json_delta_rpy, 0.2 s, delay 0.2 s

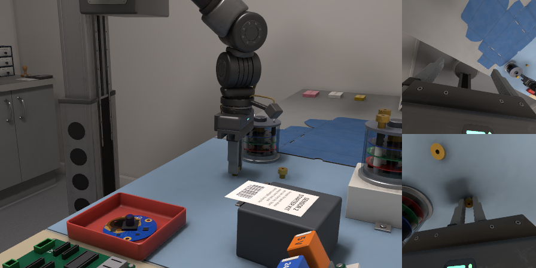R 445 -472 842, 0 0 -100, -20 -98 0, 18. L 626 90 1248, 0 0 -100, 0 -100 0, 110. Base. Camera 515 -1281 1130, -17 95 -26, 98 18 1

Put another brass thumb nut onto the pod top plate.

{"right": {"position": {"x": 0.3, "y": 1.2, "z": 16.1}, "rotation": {"roll": 0.0, "pitch": 0.0, "yaw": 5.5}, "grip": 0.12}}
